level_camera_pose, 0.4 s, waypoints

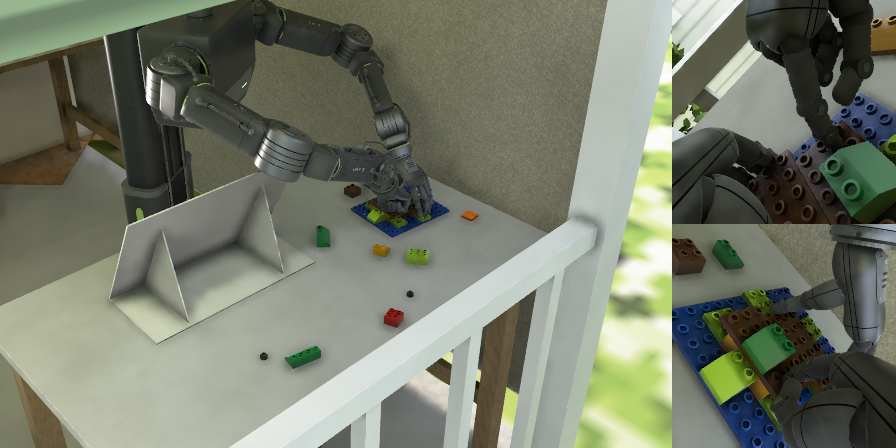R 122 1034 1611, -5 100 -7, 57 9 82, 0, tips 28 65 79, 24 92 102, 5 34 54, -8 32 50, -18 31 46. L 176 1048 1706, -2 100 3, -61 -4 79, 81, tips 12 15 101, 18 -94 102, 3 -91 104, -11 -92 101, -24 -86 87. Base. Camera 1077, 0 55 84, 100 0 0
R530758653495600493557509582000t500500500i500500500m500500500r500500500l500500500 L544762677498600503439496579081t500500500i500500500m500500500r500500500l500500500 B500500500

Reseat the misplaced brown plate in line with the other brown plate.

R530762653492599487556515582000i503493503r500500501 L545759677497600503439496579080t500504497i500496498m500495498r501496498l500497498 B500501500
